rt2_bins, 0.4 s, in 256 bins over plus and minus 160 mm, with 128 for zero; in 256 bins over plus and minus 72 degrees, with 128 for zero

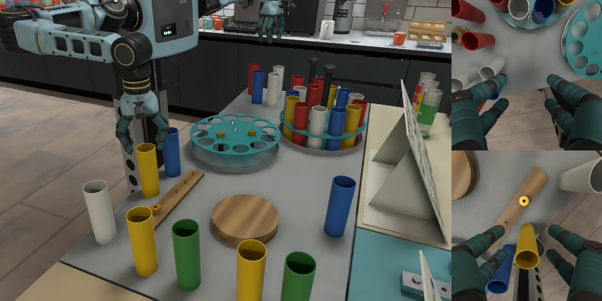R 395 -432 202, 0 0 -100, -65 -76 0, 54, tips 18 -35 131, 19 35 131, -19 35 131, -19 -35 131. L 348 271 331, 0 0 -100, -5 -100 0, 50, tips 19 33 131, 19 -33 131, -19 -33 131, -19 33 131. Base. Camera 969 -907 593, -50 71 -50, 82 58 0

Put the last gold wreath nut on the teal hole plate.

0 135 122 104 128 128 159 132 128 128 128 128 128 128 128 128 128 128 128 128 128 128 128 128 128 128 141 128 128 128 128 128 128 128 128 128 128 128 128 128 128 128
